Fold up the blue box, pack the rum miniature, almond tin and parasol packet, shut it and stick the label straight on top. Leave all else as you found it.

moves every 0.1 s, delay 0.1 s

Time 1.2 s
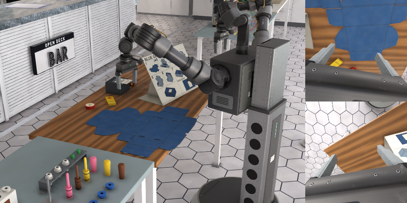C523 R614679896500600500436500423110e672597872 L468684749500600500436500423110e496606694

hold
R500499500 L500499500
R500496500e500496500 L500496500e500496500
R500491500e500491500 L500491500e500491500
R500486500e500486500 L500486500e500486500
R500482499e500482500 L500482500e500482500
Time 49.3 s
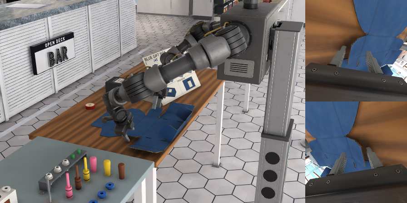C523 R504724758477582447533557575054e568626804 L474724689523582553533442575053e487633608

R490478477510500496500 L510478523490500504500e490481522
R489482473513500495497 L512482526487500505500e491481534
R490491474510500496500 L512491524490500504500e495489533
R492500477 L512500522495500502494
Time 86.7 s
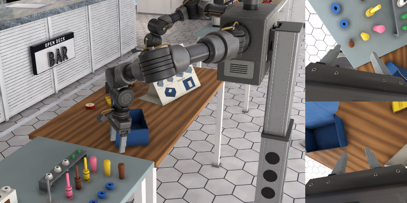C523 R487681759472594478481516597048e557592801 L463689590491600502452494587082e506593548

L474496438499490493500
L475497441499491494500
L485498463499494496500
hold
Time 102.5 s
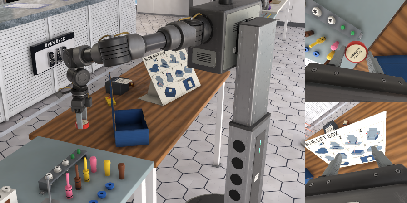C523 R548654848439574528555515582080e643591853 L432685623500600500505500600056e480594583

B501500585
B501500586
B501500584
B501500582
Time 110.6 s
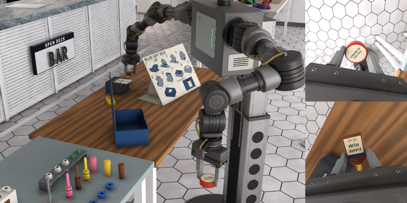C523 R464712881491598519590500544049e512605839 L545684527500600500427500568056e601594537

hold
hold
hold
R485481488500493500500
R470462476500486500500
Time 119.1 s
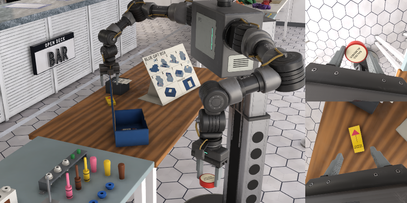C523 R439702800495598520597500526074e482597815 L545684527500600500427500568056e601595537

R500545509501499500500
R499556511
R498554511500500501492e499539488
R499542509500500501500
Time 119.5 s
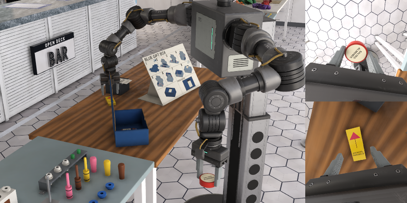C523 R438722804495598520597500526074e481611810 L545684527500600500427500568056e601594537

R500525506
R500512503
hold
R500500500
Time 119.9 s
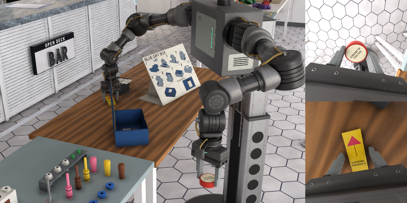C523 R438729806494598520596500526066e481616808 L545684527500600500427500568056e601594537

R500500500500500500476
hold
hold
hold
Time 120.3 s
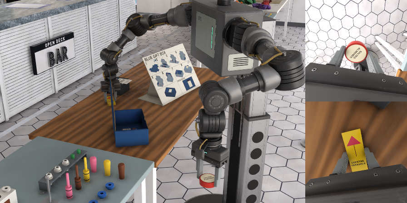C523 R438729806494598520596500526044e481616808 L545684527500600500427500568056e601594537

R500497500
R500483500
R500467500
R500459499
R501461500
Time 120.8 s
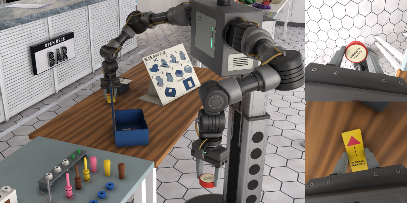C523 R438720806494598520596501526044e482608813 L545684527500600500427500568056e601594537

R500475500
R500492500
hold
hold
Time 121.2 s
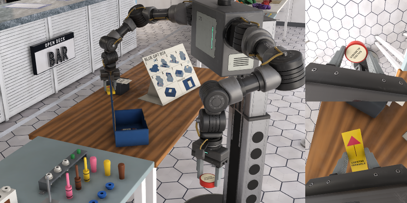C523 R438711805494598520596500526044e483605815 L545684527500600500427500568056e601594537

hold
hold
R514492481500490500500 L489501523500494500500
R526486461500481500500e502487505 L476502546500487500500
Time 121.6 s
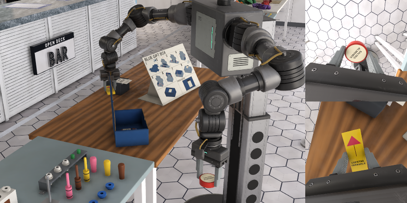C523 R439711805494598520596500527044e484604816 L545684528500600500426500567056e599594537

R532483452500477500500 L470502557500485500500
R532483452500477499500 L471502556500484500500
R533483452500477499500 L471502557500484500500
R533482451500476500500 L471503557501484500500
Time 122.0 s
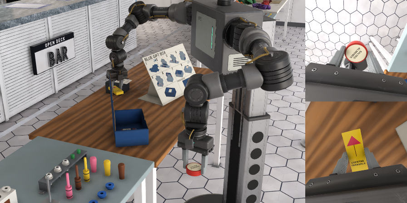C523 R452704785488598517582500557044e483600816 L533685551500600499413500550056e585595537

R534482451500476500500e486493482 L471503557501484500500e448500508
R533483451500477499500e481492473 L471502557501484500500
R533483451500477499500e479494466 L470501557500484500500e439496516
R533483451500477499500e477495460 L471502556500484500500e438497521
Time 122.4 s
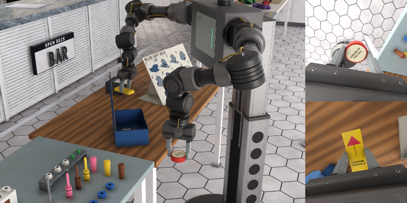C523 R466697764483598513558500581044e476597806 L521686575500600500404500529056e561594542

R533483451500477500500e474491451 L471502556500484500500e441499526
R531484454500478500500e475484442 L471502557501484500500e440500530
R520491472500486499500e485486460 L471503556501484500500e442495538
R508497490 L472503556500484500500e445498541
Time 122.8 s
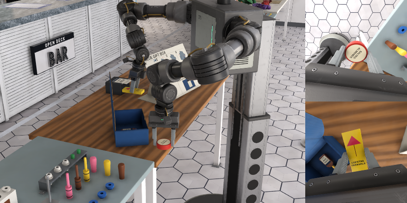C523 R479690745479598506529500596044e467592785 L509688599500600500400500506056e536594555

L470500557500484500500e450499544
L471502559500484500500
L471501558500484501500
L472502555500484500500
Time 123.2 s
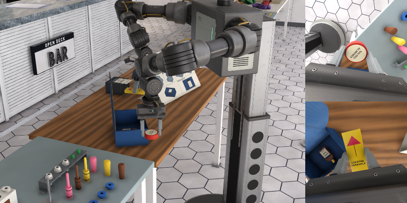C523 R479690745480598506528500596044e467592785 L496689623500600500401500483056e516595575

L472502554501484500500e466498553
L473503552501486500500e471495553
L483501534500491501500e482496535
L494499514
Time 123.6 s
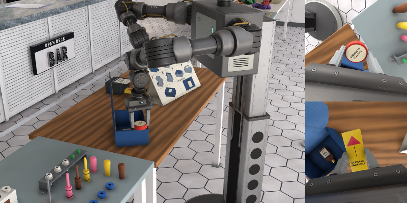C523 R479690744480598506528500596044e467592785 L485690645501600500407501463056e505594595

hold
hold
hold
hold
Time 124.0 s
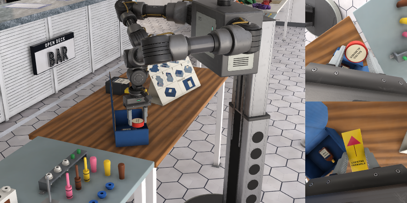C523 R480690744480598506528499596044e467592785 L485690646500600500408500461056e505594595

L500500501 B497500496
B488500482
R502499501 B475501463
L503498502 B464502447
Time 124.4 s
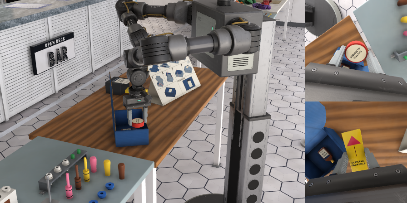C523 R483690748481598507531499595044e476592793 L485690649500600500407500464056e505594601

B459502440
R505498504499500501500 B459502442
L501499500 B465502449
B475501463
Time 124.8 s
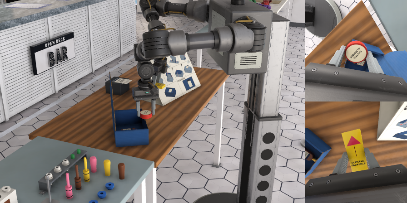C523 R512690771481598509547500588044e511592815 L497689673499600500402499481056e505594621

R495501496 B488500483
R495501496 L496502496
hold
hold
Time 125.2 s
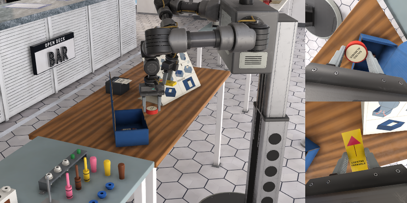C523 R519690775482598510551500586044e517592818 L499690678500600500401500486056e506594624

hold
hold
hold
hold
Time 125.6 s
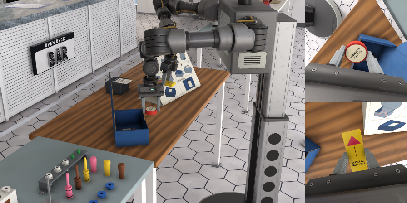C523 R519690775482598510551500586044e517592818 L499689678500600500401500486056e506594624

hold
L479510504
L459520510
L452527511
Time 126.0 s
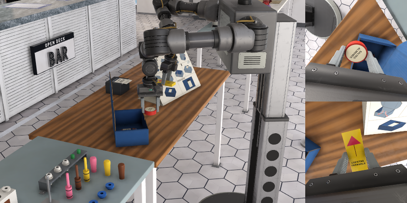C523 R519690775482598511551500586044e517592818 L494692679500600500401500486056e506597628

L455530510500500500500
L467537507
L479545505
L490553502e507536524
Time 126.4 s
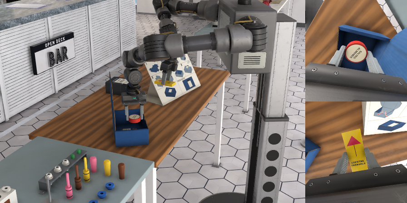C523 R519690775482598511551500586044e517592818 L477706683501600500401501485056e506608640

L497554501
L500544500
R497500497500499500500 L501528500
R485502481500493500500 L500514500
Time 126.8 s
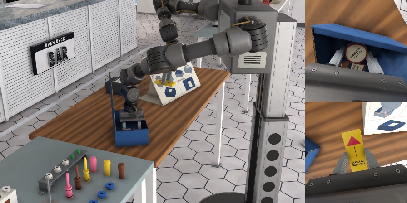C523 R519690775482598511551500586044e517592817 L476726683500600500401500485056e510621647

R471504464500487500500 L500507500500500500513
R464505454500484500500
R462505452500484500500
R462505453500484500500e485502463
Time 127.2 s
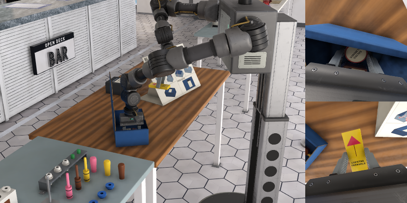C523 R507691760481598507535500594044e510594805 L476729683501600500401501485066e511623648

R463505453500484500500 L501495501
R463504454499484501500 L501473500
R463505454499484500500 L501448500
R464508454500484500500 L502436499500502501500e488452475
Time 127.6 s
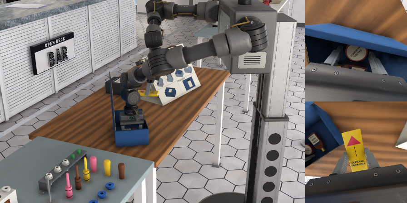C523 R491694741480598503512500599044e505595789 L476722683500600500401500485069e508615643

R465511454500485501500 L505439497500506500500e491452479
R466515456499487501500 L505450491500516500500e495457479
R468519461499489501500 L504463486500526501497
R476531473500492501500 L504472482500534502500
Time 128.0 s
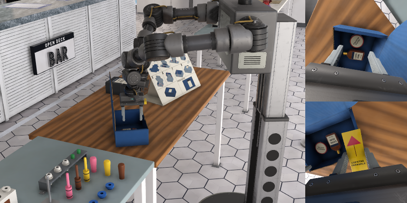C523 R476699722480598498492500600044e503601772 L477699681499600500400499501069e505597634

R486543485500495501500 L504476480499538502497
R495553495e506536482 L504478480499539502500
R499555500 L503479481500539503500
R500543502 L503478480500539503500e506471477
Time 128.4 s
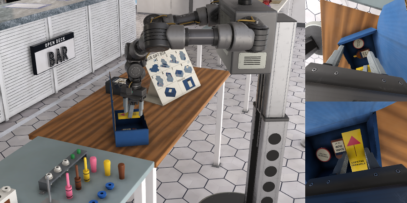C523 R471718716480598497485500599044e505615762 L479689673495600501415496553065e506586624

R501529502 L504478479499539503496
R501514501 L504478480499539502500
R501507501500500500510 L503479481500540502500
R500503501 L499482484500539502500
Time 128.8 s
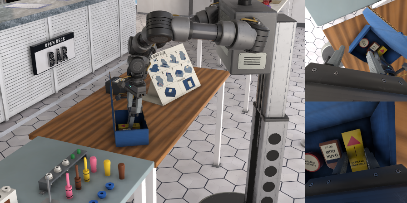C523 R471728716480598497485500599044e507621761 L480680664493600504458493590061e510575615

L494485487500539503497e507488482
R500501501 L488489490499539503500e504494489
R500495501 L483492493499539503500e502497495
R500472501 L481494495499540503500e501502496
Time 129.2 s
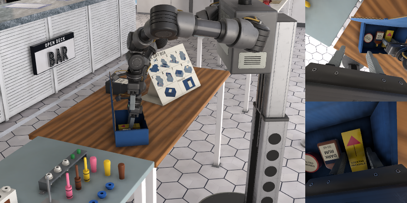C523 R471729716480598497485500599054e507621761 L477674659492599508513493599058e512571610

R499446501 L481494495500540503496e500502498
R499434503500497500500 L482494495500540503500e499505499
R500435509499493501500 L481493495500540503500
R499447522498483501500 L482494495499539503500e498502506
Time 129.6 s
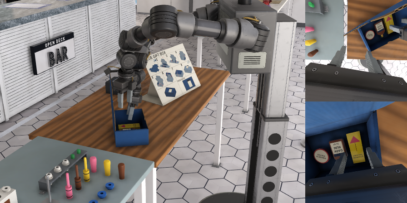C523 R471707717479598496482500598054e503603769 L469672657494599512566495575054e511573610

R496458536496473502500 L481493496499539503496e498499508
R495466546495466503500 L481494496499540503500e497503508
R496469549495463503497 L482493497500537503500e496503511
R498470548495462503500 L490496498500523502500e498500508
